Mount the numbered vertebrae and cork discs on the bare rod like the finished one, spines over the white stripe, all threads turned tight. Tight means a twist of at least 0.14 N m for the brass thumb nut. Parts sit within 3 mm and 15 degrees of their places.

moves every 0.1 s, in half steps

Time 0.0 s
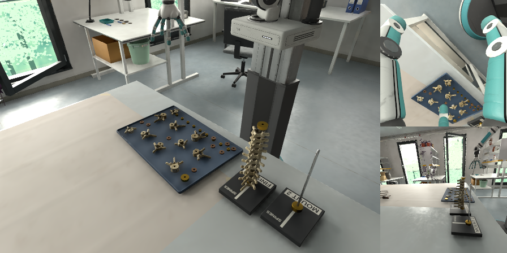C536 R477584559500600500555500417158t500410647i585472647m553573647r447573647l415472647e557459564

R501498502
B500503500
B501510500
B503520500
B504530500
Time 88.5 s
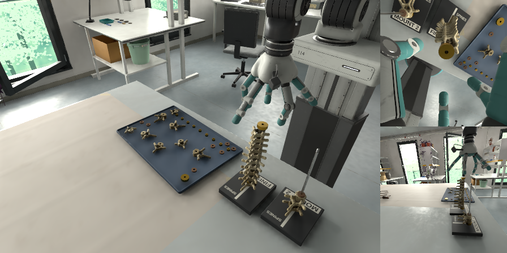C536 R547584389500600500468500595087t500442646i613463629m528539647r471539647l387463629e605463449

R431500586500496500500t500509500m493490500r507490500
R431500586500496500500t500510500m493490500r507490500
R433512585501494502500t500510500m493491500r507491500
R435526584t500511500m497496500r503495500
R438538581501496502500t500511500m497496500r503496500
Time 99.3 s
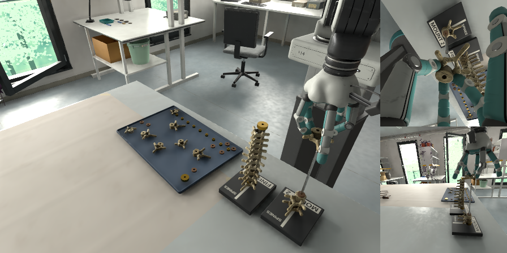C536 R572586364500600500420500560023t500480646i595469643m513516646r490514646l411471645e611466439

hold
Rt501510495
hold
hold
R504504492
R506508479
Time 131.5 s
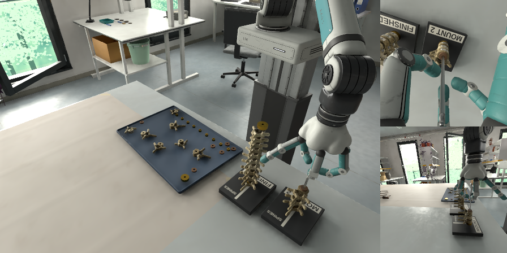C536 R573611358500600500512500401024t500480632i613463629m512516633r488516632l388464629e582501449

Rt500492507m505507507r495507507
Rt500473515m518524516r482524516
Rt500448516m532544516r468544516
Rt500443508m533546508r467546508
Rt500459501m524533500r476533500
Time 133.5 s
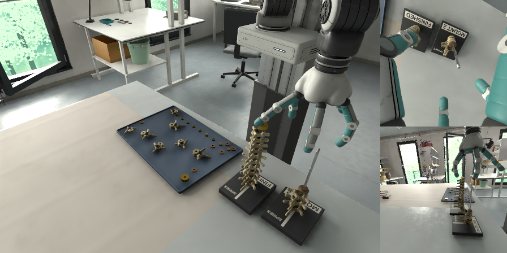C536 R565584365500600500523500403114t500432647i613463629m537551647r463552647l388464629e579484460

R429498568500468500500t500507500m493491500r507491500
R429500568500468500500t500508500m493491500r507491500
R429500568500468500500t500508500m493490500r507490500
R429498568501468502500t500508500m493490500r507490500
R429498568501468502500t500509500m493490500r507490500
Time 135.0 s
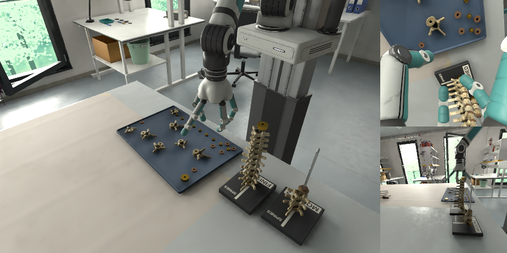C536 R516610409500600500584500446057t500463646i614463628m521529647r479530647l387464629e556479474

R466582534500486500500i499500501
R467576533500486500500
R470568530498486501500
R475558526498488501500
R480550522500492500500
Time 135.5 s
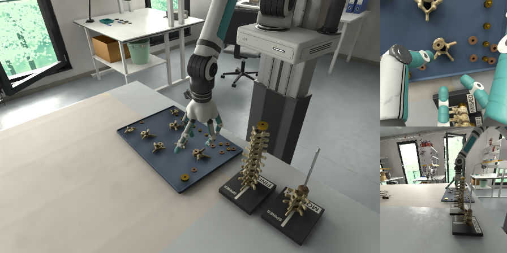C536 R507631417501600500590500457058t500463646i613463629m522530647r478530647l387464629e546490470

R486536517500494500500
R490526513498494501500
R495514510
hold
hold
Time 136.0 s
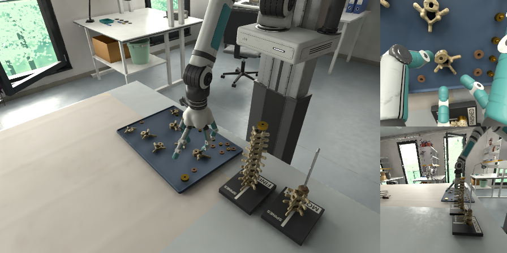C536 R505637420500600500592500461058t500463646i613463629m522530647r478530647l387464629e543494469

hold
hold
R500518503t500501500m499498500r501498500
R500538503t500502500m499499500r500499500
R501546502t500505499i499500501m497496499r503496499l501500501
R500540500t500501500i500500499m499499500r501499500l501500500
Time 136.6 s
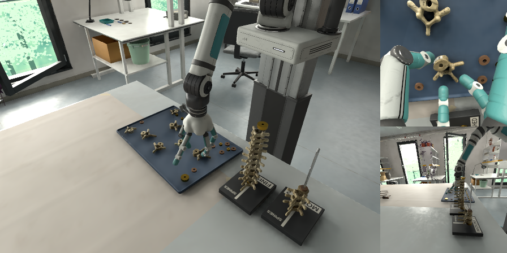C536 R505645419500600500592500461053t500466646i612463629m520528646r480528647l387464629e542498466

R501532504t500501500i500500499
R501522504t500506498i498501502m496495498r504495498l502500501
R500510503t500500501i501500499m499499500r501500500l498499498
Rt500501500m499498500r502498500
Rt500498501m501502501r499502501
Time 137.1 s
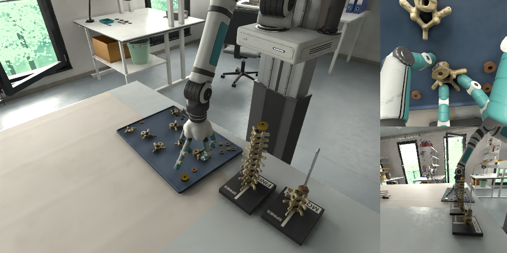C536 R505650420500600500592500461048t500468646i612464630m519526646r482526646l391464633e540502465

Rt500501501m500500501r500499501
Rt500504500m498497500r502497500
Rt500508500m495494500r503496500
Rt500505500m497496500r503495500
Rt500505500m497496500r503496500
Rt500504500m497496500r503496500
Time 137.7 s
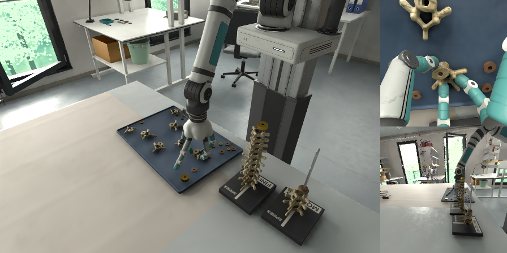C536 R505650420500600500592500461038t500474647i612464629m516522647r484522647l389464631e540502465

Rt500505498i500500501m497496498r502497498
Rt500511495i498501502m494492496r506492496l501501501
Rt500515492i495502505m492488493r508489493l504502504
Rt500513493i494502505m493490494r507490494l507502506
Ri494502505m493490494r507490494l507502505
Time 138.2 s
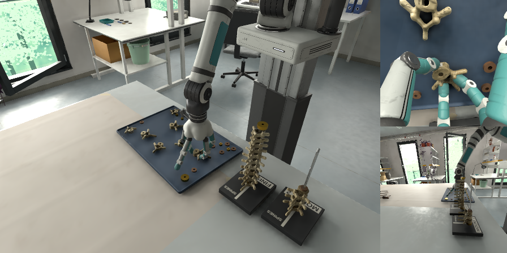C536 R505650420500600500592500461031t500477646i609465632m514520646r486520646l393465634e540502465

Ri494502505r507490495l506502505
Rt500513494i494502505l504501503
Ri494502504m493490494r507490494l505502504
R501492502i494502504l503501502
R501484502i493502504l501500501
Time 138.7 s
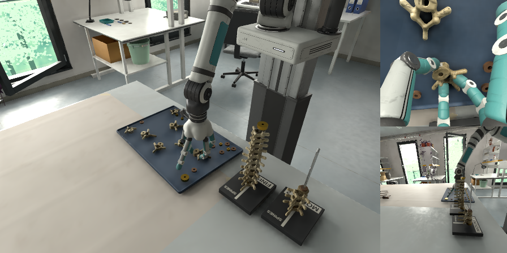C536 R505650420500600500592500461031t500477646i601467639m514519646r486519646l400468640e540502465

R500468503i493502504r507490495
R501452504i493502504m493490495
R501434502500502500500i493502504
R501420502
R503406500
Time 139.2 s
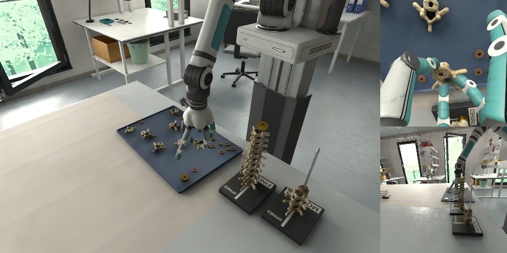C536 R505638419500600500592500460031t500477646i592470644m514520646r486520646l400467640e544492469

R506396498502502499500
R507390496502504499500t500511495i499500500m493491495r506491495l501500500
R507390496500506500500
R507390496500506500500m494491495l501501501
R509390495500506500500r506492495l504502502
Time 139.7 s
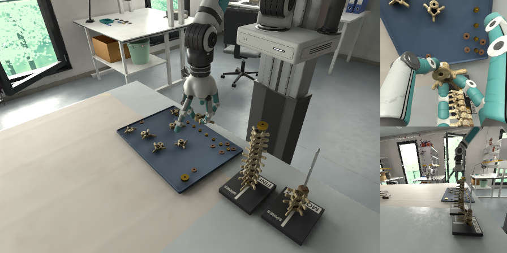C536 R506606418500600500590500457032t500477646i589471645m514520646r486519646l401468640e553476480

R512392490500508500500
R521400482502512499500l502500501
R537422466502522499500r506492496l503501502
R549448453500532500500l504501502
R557476447500536500500l503501501
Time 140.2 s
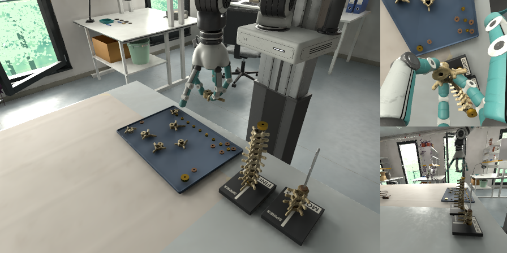C536 R514583410500600500581500442032t500477646i589471645m514520646r486520646l406469643e562469484

R558494448499538498500
R557502447499538498500l502501501
R557502449500538500500
R558502448500536500500
R558500448499536498500
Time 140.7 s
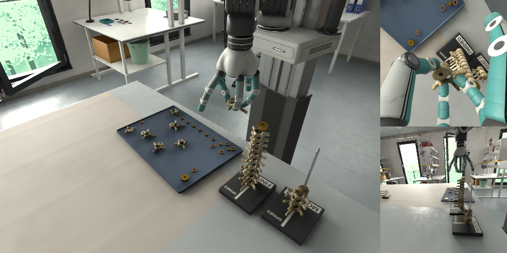C536 R530583395500600501556501417032t500477646i589471645m514520646r486520646l410471645e567472477

R558502448499538498500
R557500447498538501500
R557502447498536501500
R557500449499536498500
R557502449499538498500
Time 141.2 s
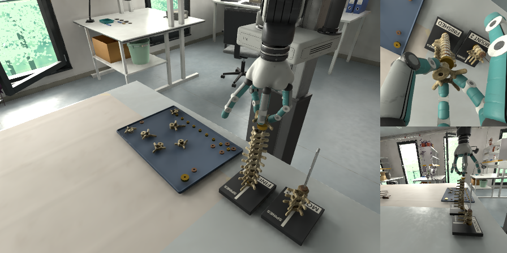C536 R544584381500600500527501404032t500477646i589471645m514520646r486520646l410471645e572478468

R558502448499538498500
R557500447498536501500
R556500448498536501500
R555500451499536498500
R554502455499534498500
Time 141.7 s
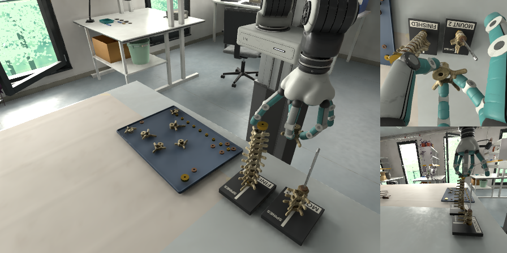C536 R561585364500600500489500401032t500477646i589471645m514520646r486520646l410471645e578486459

R545500460499528498500
R537500466500524500500
R529498476498518501500
R521498485497514500500
R512498495
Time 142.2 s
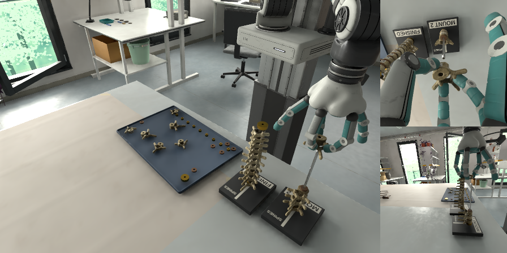C536 R570586356500600500470500405032t500477646i589471645m514520646r486520646l410471645e581493453

hold
hold
R505510506500500500500
R511520509500502500500
R509520508500506500500
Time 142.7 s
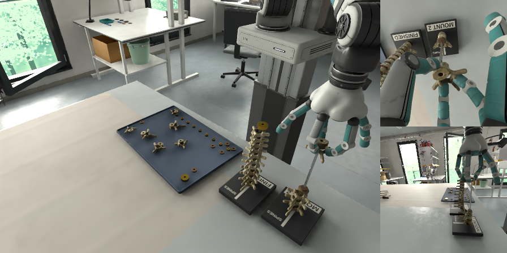C536 R572589356500600500467500406032t500477646i589471645m514520646r486520646l410471645e582494453

R502512506500514500500
R500506506500524500500
R500504506500532500500
R500502506500536500500
R498502504500536500500t500510495m493492495l501500500
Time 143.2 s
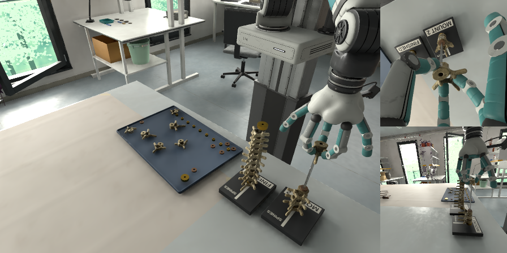C536 R572591356500600500443500418032t500477646i589471645m514520646r486520646l410471645e582494453

R498504504498534501500
R500504506498530501500
R500502506500518500500
hold
hold
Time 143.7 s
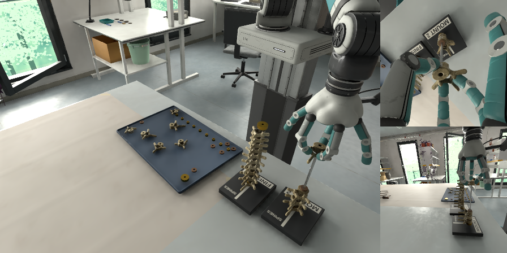C536 R572592356500600500429500429032t500477646i589471645m513520646r486520646l411471645e582495452

hold
R501514504
R503536503
R501556502
R500564503
R500566503
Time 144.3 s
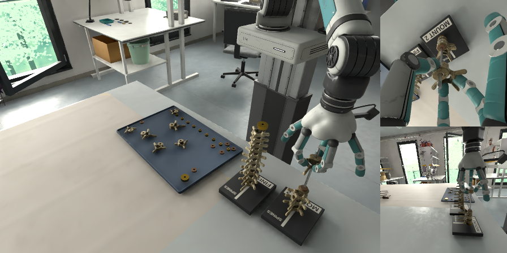C536 R572602356500600500429500429032t500477646i589471645m513520646r485520646l411471645e581499450

R501560504
R501546504
R501530504
R500514503
hold
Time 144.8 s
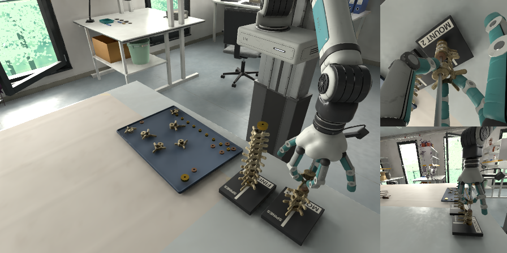C536 R572615357500600500429500429032t500477646i589471645m513520646r485519646l411471645e581505447

hold
hold
Rt500508497i501500500m496494497r505495497l499500499
Rt500488505i507498496m507508504r494509504l492498496
Rt500467507i515495491m520526507r481527507l484495491
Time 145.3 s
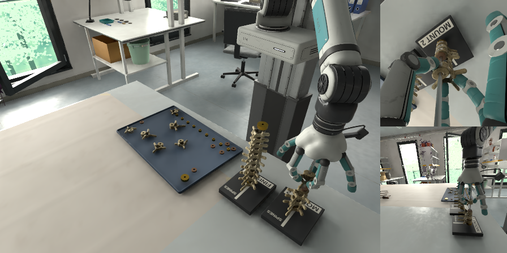C536 R572615356500600500429500429034t500475647i591471644m514520647r485520647l410471644e581505447

Rt500446503i517495489m530540504r467545502l483494490
Rt500451499i514496491m532544498r468544497l485495489
Rt500466495i510497492r478531494l490497492
Rt500481495i507497494m514519494r488516495l495498496
Rt500491497l494498494
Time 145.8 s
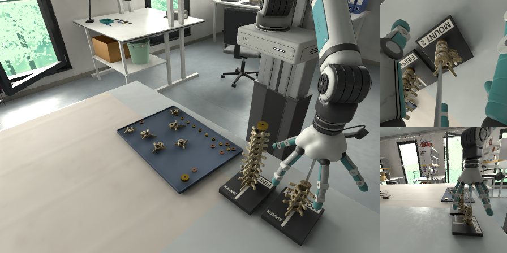C536 R572615356500600500429500429155t500415649i610464632m550568648r449570648l390465632e581505447

Rt500495498l497499497
Ri501500499
R501494504t500506500m499499500r501499500
R501482504t500510500m497496500r503496500
R501466504t500512500m495493500r505493500
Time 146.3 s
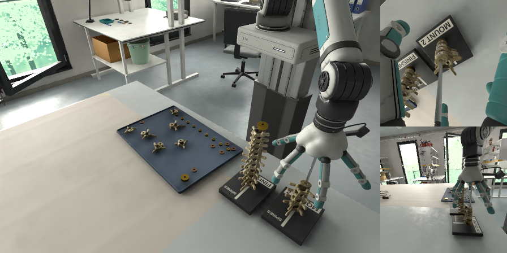C536 R572613357500600500429500429153t500418647i613463629m551570647r449569647l387463629e581504447

R501454504t500509499m494491499r506492499
R500444503t500507499m493491499r506492499
R501436502t500505500m494491500r506492500
R500428503t500504500m494492500r506492500
R501422504t500505500m493491500r507491500
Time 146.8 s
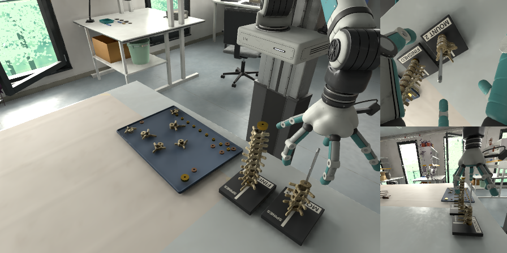C536 R572597356500600500429500429126t500428647i613463629m541556647r458557647l387463629e582497451

R498420507t500506500m493491500r507491500
R490432519500492500500t500507500m493490500r507491500
R480452532500484500500t500507500m493490500r507491500
R472474544500478500500t500508500m493490500r507490500
R466490552500474500500t500508500m493490500r507490500
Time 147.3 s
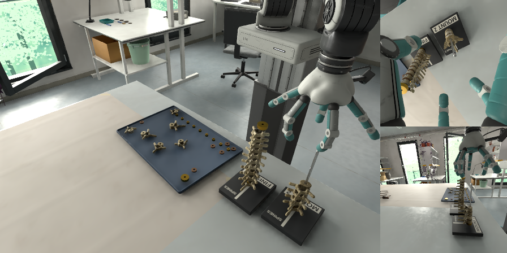C536 R567584364500600500439500421096t500439647i613463629m531543646r468544647l387463629e580487458

R463498555500472500500t500508500m493490498r507490500
R465500555500472500500t500508500m493490495r507490496
R465498555500472500500t500509500m493491491r507490491
R465498555501472502500t500510500m494492489r507491488
R464498554501474502500t500511497m494492490r506492489
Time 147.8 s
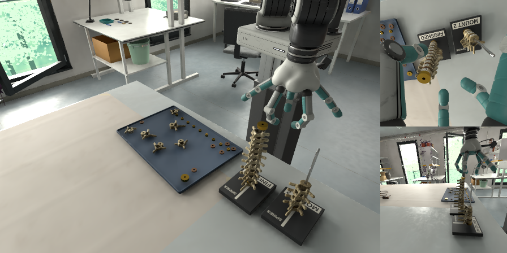C536 R557584378500600500462500407063t500452647i613463629m520528636r479529637l387463629e577478467

R464498554502474499500t500511493m494492494r506492493
R464498554500472500500t500511490m494491498r506491497
R465498555500472500500t500511488m493491499r506491499
R465498555500472500500t500511492m497496500r503496500
R464498554501472502500t500510496m497496500r503496500
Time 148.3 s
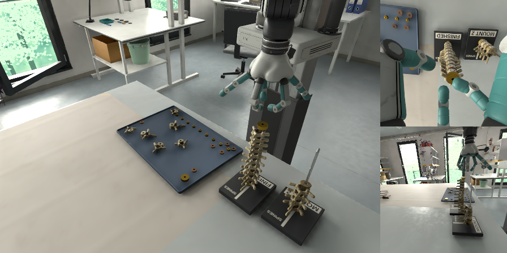C536 R547584392500600500488500401034t500470633i613463629m513518633r487518633l387463629e574471476

R464498554501472502500t500508499r502497500
R464498554500474500500t500506500
R465500555500474500500t500505500
R465506555500472500500t500502499
R467524551501474502500t500503498i498501502m498498498r502498498l502500502
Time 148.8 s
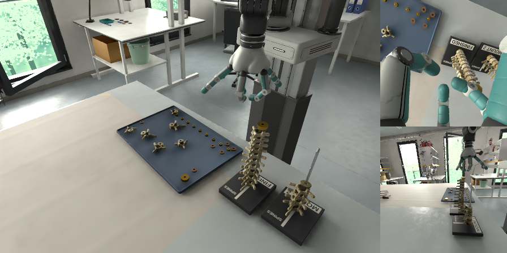C536 R538585404500600499512499401025t500478633i613463629m512516633r488516633l387463629e571467484

R469544547501476502500t500502500i500499500m500499500r501500500l500500499
R474558540500480500500t500501500i500500501m499499500r501499500l501500500
R477568535500482500500t500502499i498501502m499498499r501498499l501501501
R480572532500484500500t500501500i500500499m500501500r499501500l498500498
R480570532500484500500i501500499l498499498
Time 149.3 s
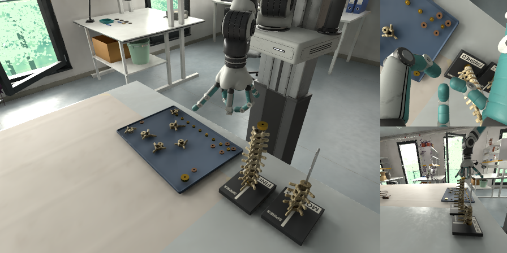C536 R530604415501600500532500405021t500480632i611464630m511515632r489515632l391465633e565470481

R481570534500484500500t500500501r499502501
R480572532498484501500
R480572532498486501500l496499496
R480570532501486502500
R480568532501484502500
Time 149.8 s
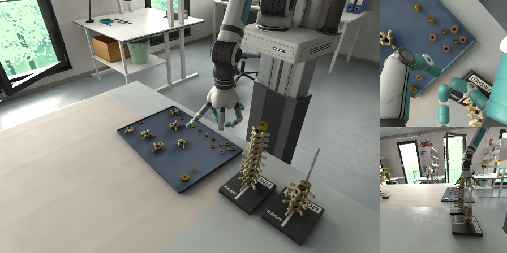C536 R525622422500600500544500410023t500480632i613463629m511516632r489516632l391464633e557478475

R482566528498484501500
R484560527498488501500
R485552526500488500500
R487542522500490500500
R490534519500492500500
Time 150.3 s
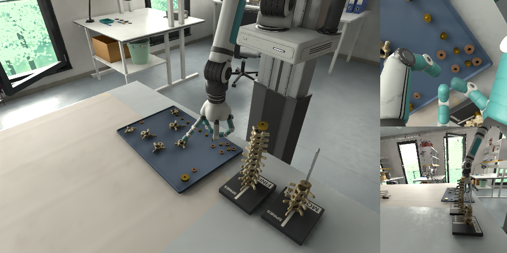C536 R520639429500600500556500417023t500480632i613463629m511516632r489516632l391465633e550486471

R494528515500494500500
R496520511498496501500
R498510507
R498500504
hold
hold
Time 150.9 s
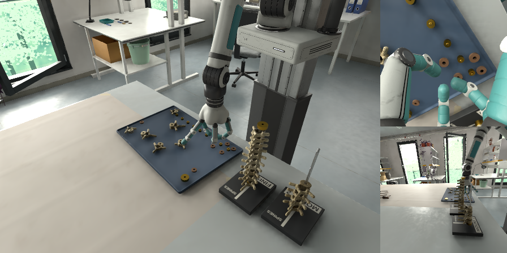C536 R519643431500600500558500418023t500480632i613463629m511516632r489516632l391465633e547489469

R500518503500504500500
R501536504500506500500
R501540504500506500500
R500532503500506500500
R500524503
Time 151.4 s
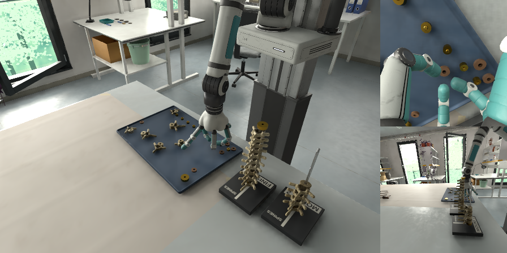C536 R519650431500600500554500416023t500480632i613463629m511516632r489516632l391465633e545495466

R503522503
R503518503
R501514504
R500506503l495498495
Rt500501501m500499501r500499501l496499496
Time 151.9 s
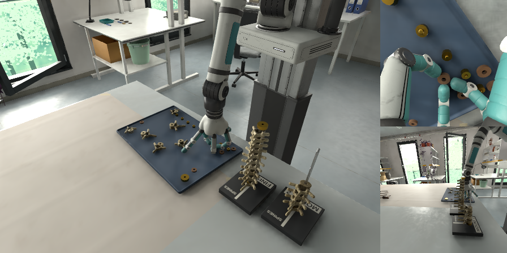C536 R519654431500600500554500416022t500481632i613463629m511516632r489516632l391465633e544498465

Rt500504501m498497501r502497501
hold
Rt500504501m498497501r502497501l497499497
Rt500499501m498497501r502497501
Rt500499500m500501500r499500500l497499497
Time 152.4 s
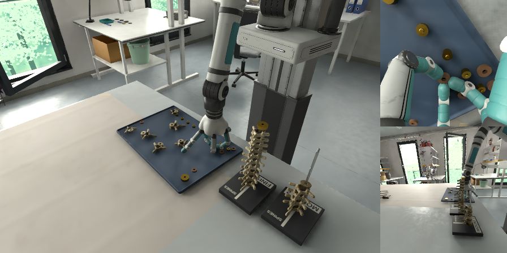C536 R519654431500600500554500416015t500485632i613463629m509512632r491513632l390464632e544498465

Rt500502499i496501503m499499499r500499499l499500499
Rt500503498i494502505l502501501
Ri494502505l503501503
Ri495501504l504501503
R501502504t500502500i495501504
